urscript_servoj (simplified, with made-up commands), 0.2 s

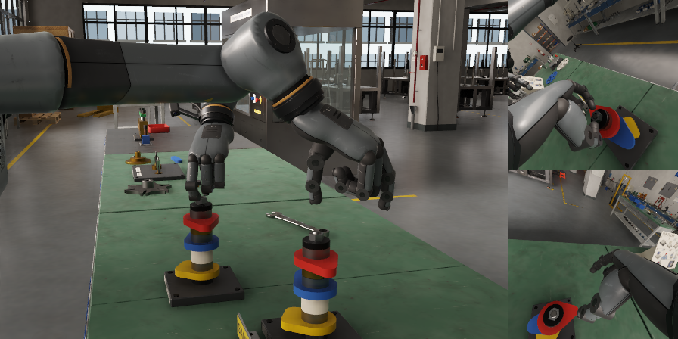R joints 52 102 -47 108 77 -63 75, 601 -450 240, 13 22 -97, 77 -64 -4, 48, tips 17 2 123, 27 90 125, 6 43 75, -13 40 67. L joints 98 36 -79 93 127 -58 -44, 478 -134 174, 0 0 -100, 38 93 0, 12, tips 16 -26 108, 26 -66 109, 6 -43 70, -13 -41 61. Torso joints 628. Base. Camera 274 -1059 415, 30 93 -20, 95 -31 0
right: servoj([0.9067, 1.7757, -0.8286, 1.8932, 1.3379, -1.0931, 1.3110])
right: rq_move(129)
right: set_thumb([0.017, 0.002, 0.123])
right: set_index([0.027, 0.090, 0.125])
right: set_middle([0.006, 0.043, 0.075])
right: set_ring([-0.013, 0.040, 0.067])
left: servoj([1.7134, 0.6258, -1.3741, 1.6227, 2.2191, -1.0062, -0.7607])
left: rq_move(222)
left: set_thumb([0.016, -0.026, 0.108])
left: set_index([0.026, -0.066, 0.109])
left: set_middle([0.006, -0.043, 0.070])
left: set_ring([-0.013, -0.041, 0.061])
set_torso([0.628])
set_base([0.000, 0.000, 0.0000])

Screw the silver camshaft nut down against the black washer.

right: servoj([0.9068, 1.7749, -0.8288, 1.8927, 1.3366, -1.0941, 1.3113])
right: set_thumb([0.017, 0.003, 0.123])
right: set_index([0.028, 0.090, 0.125])
left: servoj([1.8567, 0.7426, -1.5672, 1.8478, 2.0446, -0.6801, -0.2182])
left: rq_move(223)
left: set_thumb([0.017, -0.027, 0.108])
left: set_index([0.025, -0.067, 0.109])
left: set_middle([0.006, -0.044, 0.075])
left: set_ring([-0.013, -0.040, 0.065])
